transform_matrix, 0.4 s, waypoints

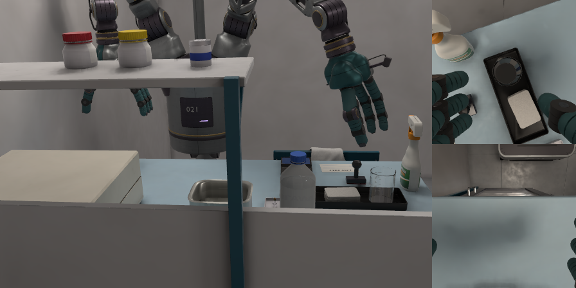R 554 -225 223, 0 0 -100, 0 100 0, 202, tips 0 -119 232, 37 116 235, 0 116 235, -37 116 235. L 818 631 214, 14 32 -94, 94 -35 2, 106, tips 0 67 232, 37 -65 235, 0 -67 235, -37 -64 235. Camera 2115 397 623, -93 -15 -33, -14 99 -4
right matrix: -1.000 0.001 -0.004 0.554 0.001 1.000 -0.002 -0.225 0.004 -0.002 -1.000 0.223; gripper: 0.202; thumb: 0.000 -0.119 0.232; index: 0.037 0.116 0.235; middle: 0.000 0.116 0.235; ring: -0.037 0.116 0.235
left matrix: 0.322 0.937 0.137 0.818 0.881 -0.350 0.320 0.631 0.348 0.018 -0.937 0.214; gripper: 0.106; thumb: 0.000 0.067 0.232; index: 0.037 -0.065 0.235; middle: 0.000 -0.067 0.235; ring: -0.037 -0.064 0.235

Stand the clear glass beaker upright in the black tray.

right matrix: -1.000 0.000 0.000 0.554 0.000 1.000 -0.001 -0.225 0.000 -0.001 -1.000 0.223
left matrix: 0.323 0.939 0.117 0.780 0.883 -0.344 0.320 0.578 0.341 0.000 -0.940 0.240; thumb: 0.000 0.068 0.232; middle: 0.000 -0.066 0.235; ring: -0.037 -0.065 0.235
